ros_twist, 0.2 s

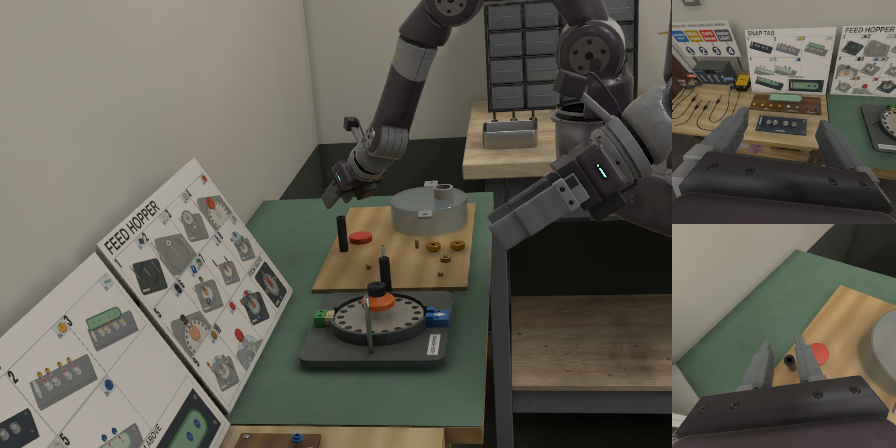R 446 -496 122, 34 -69 -64, -90 -43 0, 32. L 400 348 339, 85 -15 -50, -29 -93 -23, 94. Base. Camera 699 1215 678, -13 -93 -33, -98 18 -10

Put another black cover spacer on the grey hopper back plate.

right_twist: {linear: {x: 0.001, y: -0.023, z: -0.023}, angular: {x: 0.01, y: -0.02, z: -0.04}}
right_gripper: {position: 0.032}
left_twist: {linear: {x: 0.000, y: 0.000, z: 0.000}, angular: {x: 0.00, y: 0.00, z: 0.00}}
left_gripper: {position: 0.094}
cmd_vel: {linear: {x: 0.000, y: 0.000}, angular: {z: 0.00}}
